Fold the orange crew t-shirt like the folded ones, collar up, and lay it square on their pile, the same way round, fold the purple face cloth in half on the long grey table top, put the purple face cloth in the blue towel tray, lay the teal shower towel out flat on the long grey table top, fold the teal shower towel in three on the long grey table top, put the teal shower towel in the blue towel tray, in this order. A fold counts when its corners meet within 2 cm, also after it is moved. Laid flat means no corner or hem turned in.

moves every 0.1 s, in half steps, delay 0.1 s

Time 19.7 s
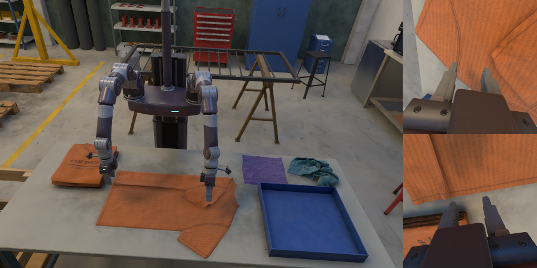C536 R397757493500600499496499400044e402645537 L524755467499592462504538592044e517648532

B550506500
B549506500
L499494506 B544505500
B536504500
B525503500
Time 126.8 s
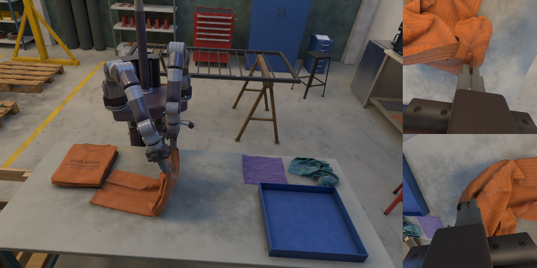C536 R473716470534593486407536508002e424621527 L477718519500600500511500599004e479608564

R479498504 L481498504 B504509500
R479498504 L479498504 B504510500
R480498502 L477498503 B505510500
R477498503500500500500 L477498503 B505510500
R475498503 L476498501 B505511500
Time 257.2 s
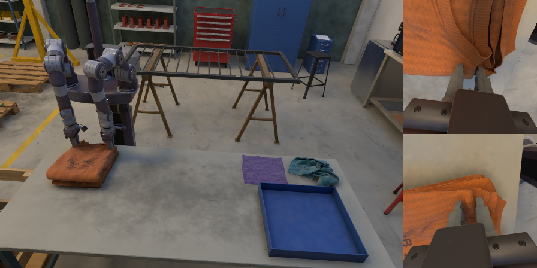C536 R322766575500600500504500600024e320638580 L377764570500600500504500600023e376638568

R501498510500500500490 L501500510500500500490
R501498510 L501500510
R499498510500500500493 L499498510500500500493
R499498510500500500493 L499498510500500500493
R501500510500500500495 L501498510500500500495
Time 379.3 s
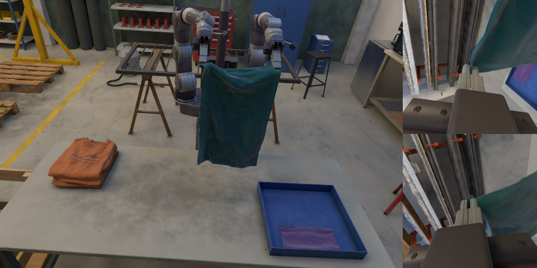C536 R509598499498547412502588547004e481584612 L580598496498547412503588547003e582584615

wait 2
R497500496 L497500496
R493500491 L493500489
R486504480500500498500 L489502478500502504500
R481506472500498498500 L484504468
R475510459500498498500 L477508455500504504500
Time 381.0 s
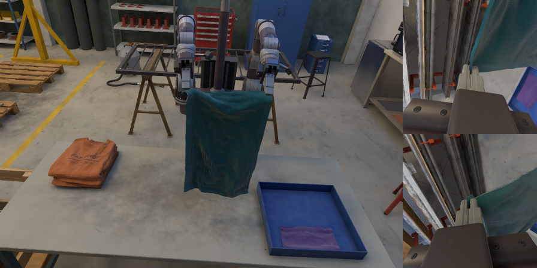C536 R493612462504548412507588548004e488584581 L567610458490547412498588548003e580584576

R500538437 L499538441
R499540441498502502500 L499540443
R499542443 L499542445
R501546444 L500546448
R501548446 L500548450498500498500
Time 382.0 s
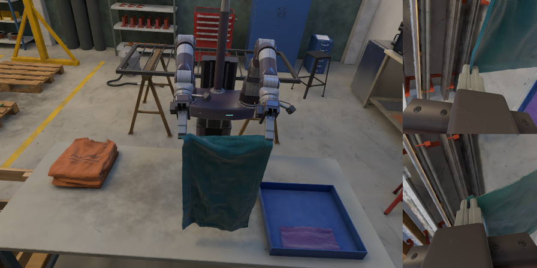C536 R492639431502548412505588548004e489599550 L566637428492548413499588548003e577598546

R502532484500500500500 L500530486500500500500
R501522492 L501520492
R500512496500500500500 L500510496
L500504500
hold
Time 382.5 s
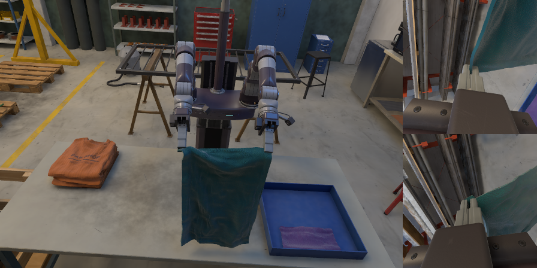C536 R492646427502548413505587548004e489602546 L566643424492548413499587549003e577601543

L500498504
hold
hold
hold
hold
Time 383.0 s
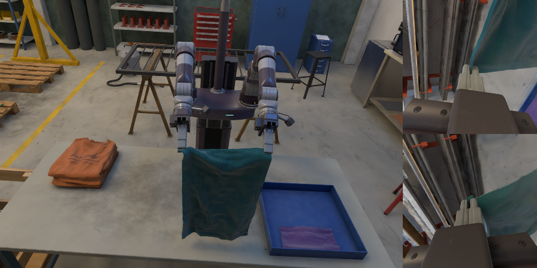C536 R492646427502548413505587548004e489602546 L566643424492548413499587549003e577601543

L501496504
hold
hold
hold
hold
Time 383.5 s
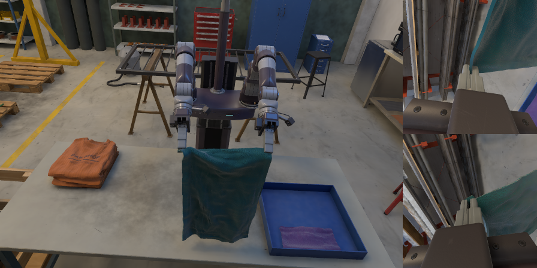C536 R492646427502548413505587548004e489602546 L566643424492548413499587549003e577601543

hold
R501502508 L501502508500500500500
R500510514 L500508514
R501518524502500500500 L501518524502500500500
R500526534504500500500 L502526534
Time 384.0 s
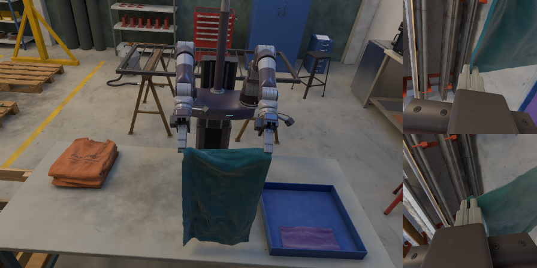C536 R492648428502548413505587548004e489602547 L566645425492549413499587549003e577600543

R501532542504500500500 L503532543504500500500
R502536547504500499500 L502534549504500500500
R502538551504500499500 L502536553504500500500
R502536553504500500500 L502534553504500500500
R501532555504500500500 L501532555504500500500
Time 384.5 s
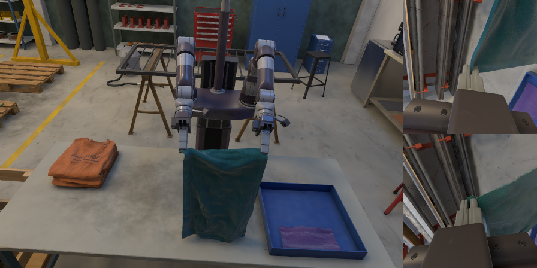C536 R493657439503551414506586551004e489598553 L567654436492551415499586551003e577596550

R503530555504500499500 L501530555504500500500
R503530555506500499500 L503530555506500501500
R503532555 L503530557
R501532555504500500500 L503530555504500500500
R502532553506500501500 L502532553506500501500e501500522
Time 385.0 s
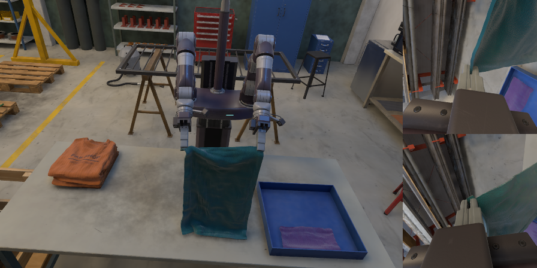C536 R493667455503555416506583555004e489594561 L567664452492555417499584555003e578592558

R502534553506500499500e500494516 L502534553506500501500
R502536553506498499500 L502536553506502499500e502498518
R502534551506498499500e501494510 L502534551506502499500
R502540551508500499500 L502538553508500501500e500502514
R502536549508500501500e501494504 L502534551508500501500
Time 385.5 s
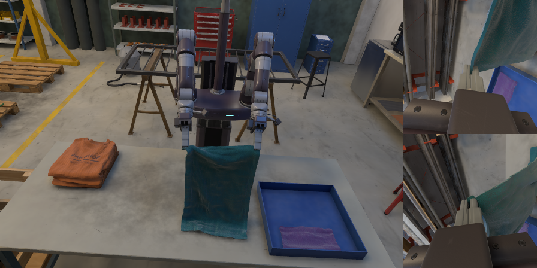C536 R494676468504559419506581559004e489594565 L568673465491559419500581559003e578591562

R502540551508500501500e501498504 L502540553508500499500e501504510
R502536551506500499500 L502536551506500499500
R502540551506500499500 L502540551506500501500
R502538549506500499500 L502538549506500501500
R502542549 L502540549506500501500
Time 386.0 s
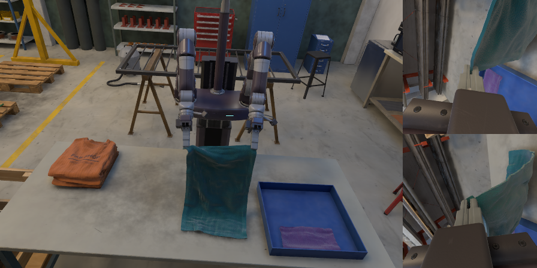C536 R494687482504564423506577564004e489594567 L568684479491563423499577564003e578592565

R502542547504500500500 L502540547506500501500
R502542547506498501500 L502540547506500501500
R500540546506498499500 L500542546506500501500
R501542544504500499500 L500542546506502501500
R500544546504500499500 L502542547
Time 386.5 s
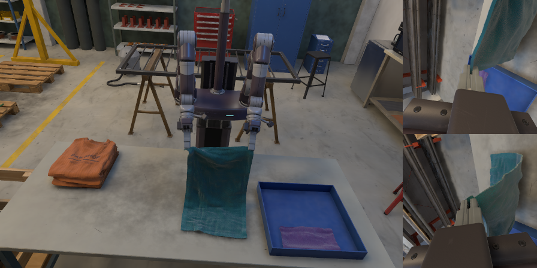C536 R495698493505567426506574567004e490596566 L569695490491567426499574567003e578594563

R503544545504500499500 L502542547504500499500
R503544545504500499500 L502544547506500499500
R501544544504500500500 L501544544506500501500
R501540540504500500500 L501540538
R502534532 L502534532502500500500
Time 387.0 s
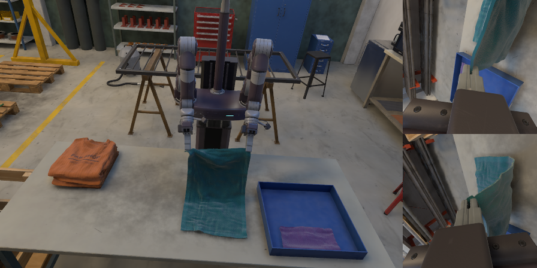C536 R495710505506570428507571570004e491601560 L569707502490570429500571570003e577599557

R501524522 L501524524502500500500
R500514516502498498500 L500512516
L501504510502500500500
R500500504500500500500
hold
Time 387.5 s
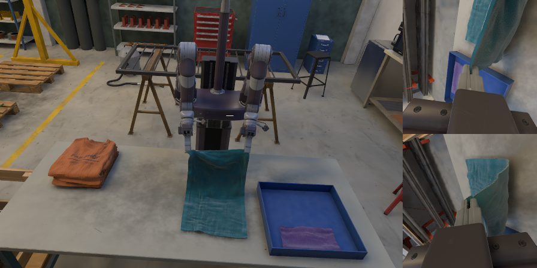C536 R495716510507571430507570571004e491606556 L569713507490571430500570571003e576603553

hold
hold
hold
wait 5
L500500500
R500498500
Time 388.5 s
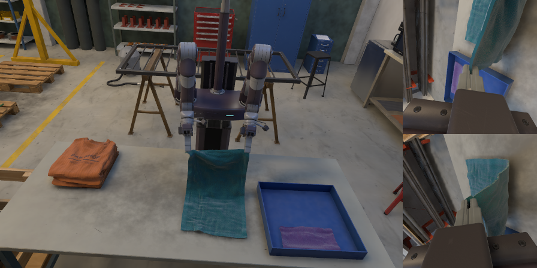C536 R495716510507571430507570571004e491606556 L569713507490571430500570571003e576603553

R500498498 L500498498 B498500500
R499498496 L500498498 B497500500
R498498498 L500498498 B496500500
R500498496 L499498494 B496500500
R501500492 L499498490 B495500500
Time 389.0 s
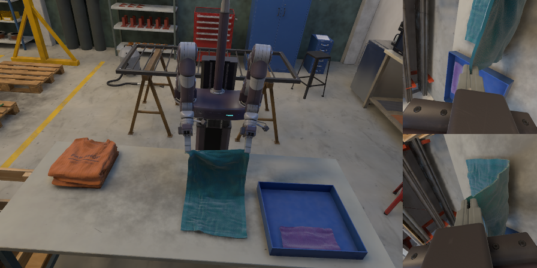C536 R495716510507571430507570571004e491606557 L570713507490571430500570571003e576603554

R499500490 L499500490 B494500500
R499498488 L499500488 B492500500
R500496486 L499498488 B492500500
R500496486 L499496488 B491500500
R498498484 L500498484 B490500500
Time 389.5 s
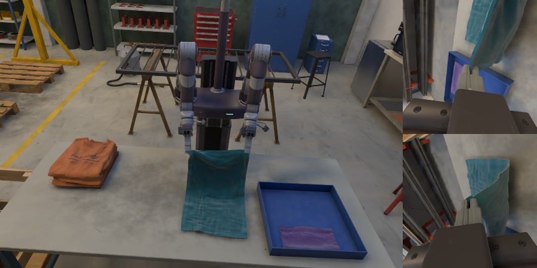C536 R495716510507571430507570571004e491606560 L569713507490571430500570571003e576603556

R498498482 L498498480 B489500500
R498498480 L498498480 B489500500
R499498478 L498498480 B489500500
R499498476 L499498478 B488500500
R499498478 L499498476 B487500500
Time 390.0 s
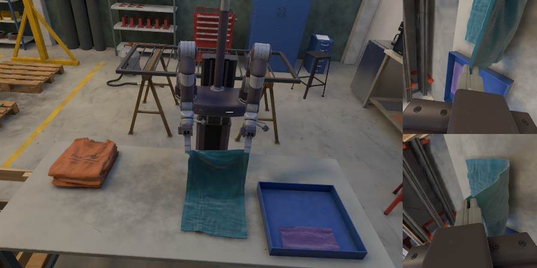C536 R495716510507571430506570571004e491607564 L569713507490571430500570571003e577604561

R499496476 L499498476 B486500500
R499496476 L499498476 B485501500
R499498474 L499498474 B485501500
R499498472 L499498472 B485500500
R500498470 L500498470 B484500500
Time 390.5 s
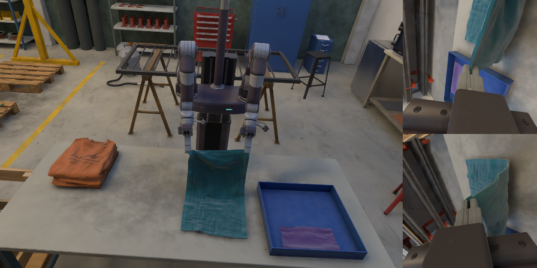C536 R495716510507571430507570571004e491608570 L570713507490571430500570571003e577606567

R498498469 L498498469 B483500500
R498496469 L497498471 B484500500
R499496472 L499498472 B484500500
R500498470 L500498468 B483500500
R498498468 L500498468 B482500500
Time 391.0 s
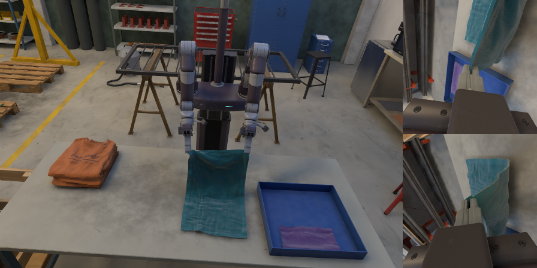C536 R495716510507571430507570571004e491609574 L569713507490571430500570571003e578607571

R498496468 L498496468 B483500500
R498496469 L498496469 B483500500
R498496468 L498498469 B483500500
R498498468 L498500468 B482500500
R500498470 L500498468 B483500500
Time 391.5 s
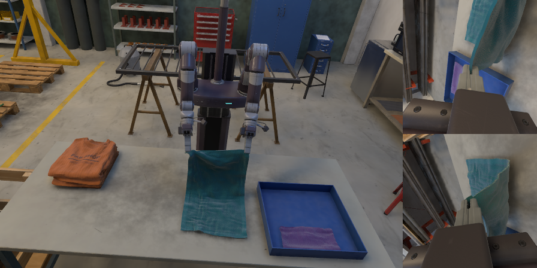C536 R495716509507571430506570571004e491612580 L569713507490571430499570571003e578609577

R500496470 L500498470 B483500500
R500496470 L498496469 B483500500
R498498469 L498498469 B483500500
R498496469 L499498472 B484501500
R499498472 L499498472 B484501500
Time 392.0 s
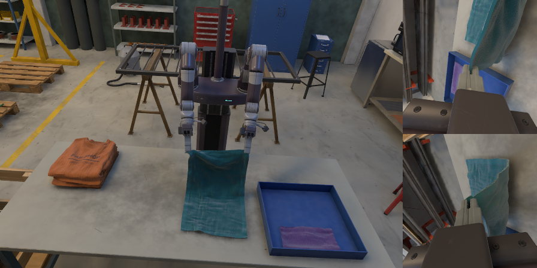C536 R495716510507571430506570571004e491615586 L569713507490571430500570571003e578612583

R501498472 L499496472 B484500500
R499496474 L499498474 B485500500
R497496475 L497498473 B486500500
R497496473 L497498475 B486500500
R499498474 L499498476 B486500500
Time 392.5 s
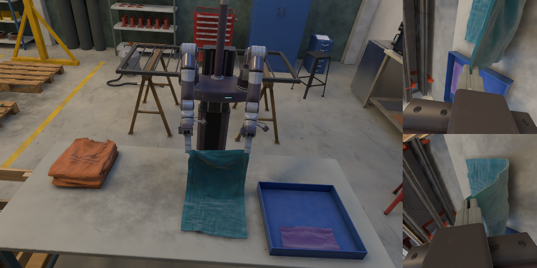C536 R495716510507571430507570571004e491618592 L570713507490571430499570571003e579616589

R499498478 L499498478 B487500500
R500496480 L498496480 B488500500
R498498480 L498496480 B488500500
R498498482 L498498480 B489500500
R498498484 L500500484 B490500500
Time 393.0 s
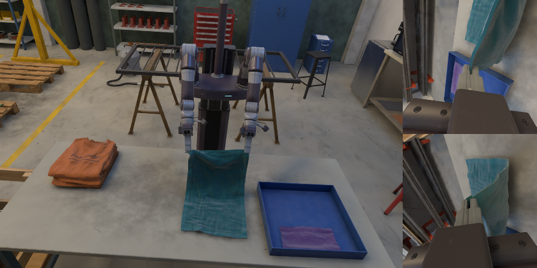C536 R496716510507571430506570571004e491621595 L569713507490571430500570571003e579618592

R500496484 L500498484 B491500500
R500498486 L500498486 B492500500
R499498488 L499498488 B492500500
R499498490 L499498490 B493500500
R499496492 L499496492 B494500500
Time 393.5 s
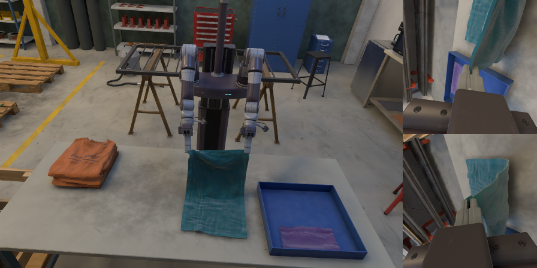C536 R495716510507571430507570571004e491623598 L570713507490571430500570571003e579621595

R499496494 L499496494 B495500500
R501498494 L499500496 B496500500
R500498496 L500500498 B497500500
R500498498 L500498498
hold
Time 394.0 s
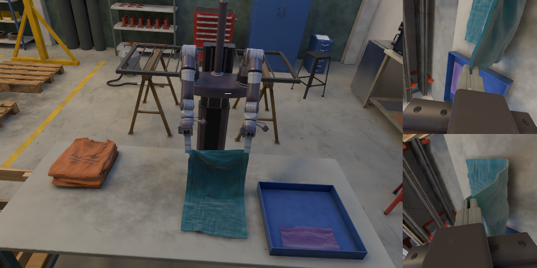C536 R495716510507571430507570571004e491624599 L570713507490571430499570571003e579622596

hold
hold
hold
hold
hold
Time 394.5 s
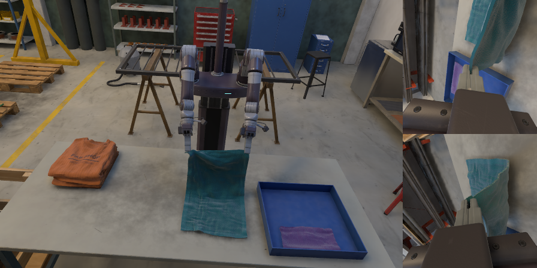C536 R495716510507571430507570571004e491624599 L570713507490571430499570571003e579622596

hold
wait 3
R501502506 L499502506
R501508512502500500500 L501506510
R502518520504500502500 L502514518
R503528529504500502500 L501522526
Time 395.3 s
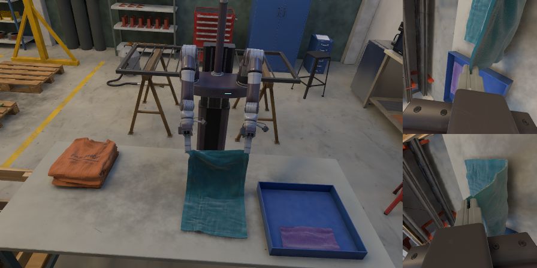C536 R495718512506572431506569572004e491625599 L570715509490571430499570571003e579623596

R504536537506502503500 L500530530498500498500
R503540541508502503500 L500534534
R503540541508500503500 L502534536498498498500
R503542541508500503500 L502534536
R501542540510502501500 L502536536498500500500
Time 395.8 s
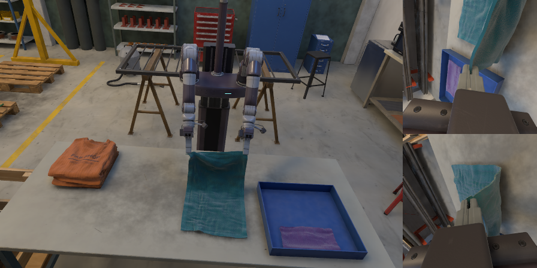C536 R496728521504576435505565576004e492627600 L570723516492570429500571570003e578625597

R501540540510502501500 L501536538498500500500
R503542541510500501500 L501536538498500498500
R503542541510500501500 L501538538498500498500
R501540542510500501500 L501538540
R501540540510500499500 L501538540498500500500
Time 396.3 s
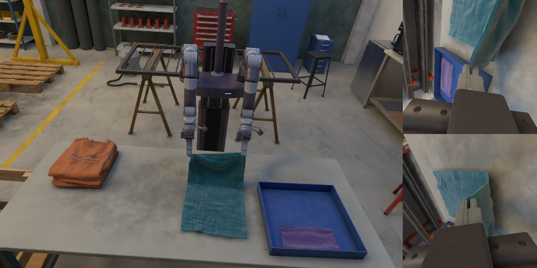C536 R496741532502582443505557582004e494632598 L570735527492569428501573569003e577631595

R501540540512500499500 L501538540
R501540542514500500500 L503540541496498500500
R503540543514500500500 L503540543
R503538541514500500500 L501538542496500500500
R501538540516498502500 L501538542496500500500
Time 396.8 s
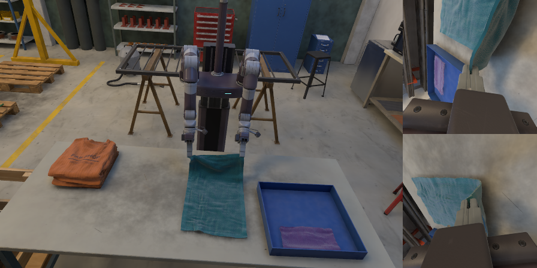C536 R497752543503588453505547588004e494636597 L571746538493566426501575567003e576639594

R501538540516498502500 L501538540
R501536540514500500500 L501538542498500500500
R501534542514500500500 L503538543496500500500
R501534542514500500500 L503538543
R503534543516500500500 L503538545498500498500
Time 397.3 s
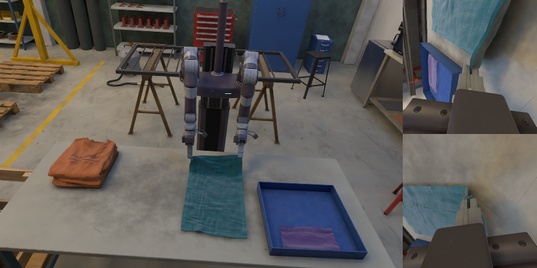C536 R497761553502594465504535594004e495641596 L571756547493564424501576565003e575648593

R501530538516500502500 L501536544
R501530538514500502500 L501536544
R501528538514500502500 L503538545
R501526538514500500500 L503536545
R501526538514500500500 L502536547
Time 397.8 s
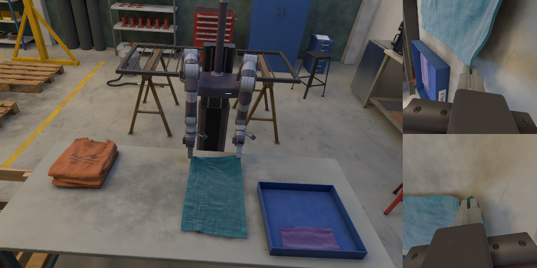C536 R498771564502598479504520598004e496647594 L572767560494564424502577564003e573662594

R501524538514500502500 L502534547
R503524543514500502500 L502532549
R503522545514500502500 L502528549
R502522547512500501500 L502526553500498498500
R502520549512500501500 L502522553
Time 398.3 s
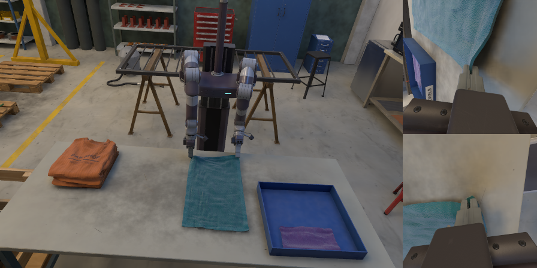C536 R498777574501600491504509600003e496651594 L572775572494564423502577564003e572672596

R502516547512500501500 L502518549500498496500
R503512541510500501500 L503516543
R502508531506500501500 L500510532
R500506520504500500500 L500504520498500498500
L501502510
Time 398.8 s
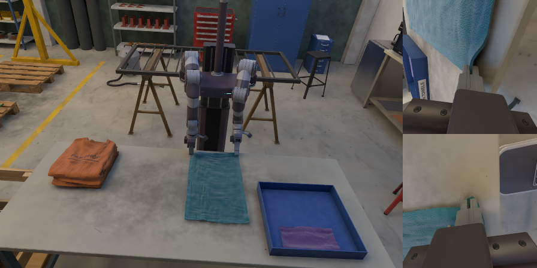C536 R499781584500600499504501600003e498654594 L572780582497564424502577564003e567680601

L501500504500500500500
hold
R502498502
hold
hold
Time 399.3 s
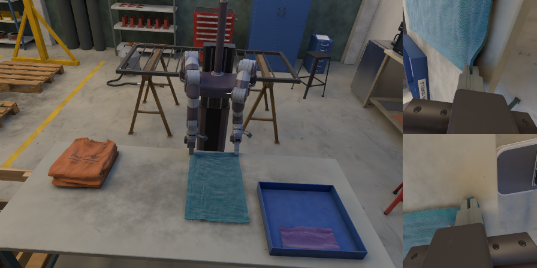C536 R499781584500600500504500600003e498654594 L573780583497564423503577564003e566681601

hold
R500502502
R500506502500500500509 L500498500500500500510
R499504506 L500496500500500500507
R501500508500500500507e499504508 L500496500500500500507
R501500510e499502508 L500496498
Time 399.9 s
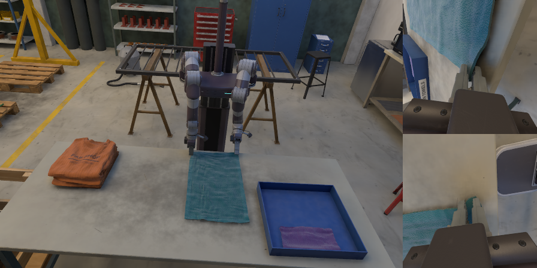C536 R499782585500600500504500600019e498655595 L573779582497564423502577564016e566680601

R501500510500500500506e500502504 L500496500502500500507
R501500510e500502504 L500494504
R501500508500500500505e499502506 L501496512500500500503
R499500510e499502506 L502496520
R499500510500500500503e499502506 L501496524
